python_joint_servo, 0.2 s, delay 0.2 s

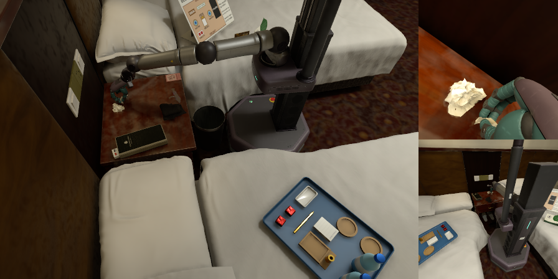R joints -13 88 -57 26 -109 -41 161, 854 38 575, 0 0 -100, 100 5 0, 0, tips 16 44 120, 23 58 123, 6 58 123, -10 41 57, -22 41 52. Torso joints 433. Base. Camera 476 1063 1546, -5 -59 -80, -100 10 -1
arm.servo_j([-0.219, 1.543, -0.998, 0.460, -1.904, -0.722, 2.812])
arm.gripper.move(0.000)
arm.move_thumb(0.016, 0.044, 0.120)
arm.move_index(0.023, 0.058, 0.123)
arm.move_middle(0.006, 0.058, 0.123)
arm.move_ring(-0.010, 0.041, 0.057)
arm.move_little(-0.022, 0.041, 0.052)
torso.move(0.433)
base.move(0.000, 0.000, 0.000)

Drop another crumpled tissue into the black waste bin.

arm.servo_j([-0.279, 1.443, -0.971, 0.631, -1.875, -0.728, 2.699])
arm.move_thumb(0.016, 0.049, 0.119)
arm.move_index(0.023, 0.054, 0.123)
arm.move_middle(0.006, 0.054, 0.122)
arm.move_ring(-0.011, 0.042, 0.056)
arm.move_little(-0.021, 0.041, 0.051)
